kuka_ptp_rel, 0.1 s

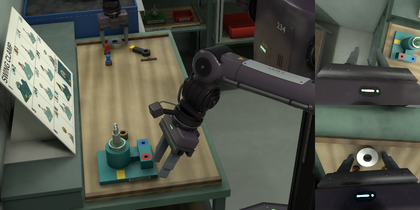R joints 97 70 -121 38 -76 20 -27, 398 -703 32, 0 -1 -100, -100 6 0, 79. L joints 114 52 -104 115 -74 -9 -31, 537 194 188, 47 -3 -88, -6 -100 0, 46. Torso joints 727. Base. Camera 832 1047 1010, -26 -77 -58, -94 35 -3

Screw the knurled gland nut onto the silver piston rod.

R: PTP_REL {A1 -0.35, A2 -0.37, A3 -0.10, A4 -0.56, A5 0.17, A6 0.42, A7 -0.07}
R: GRIP(53.4)
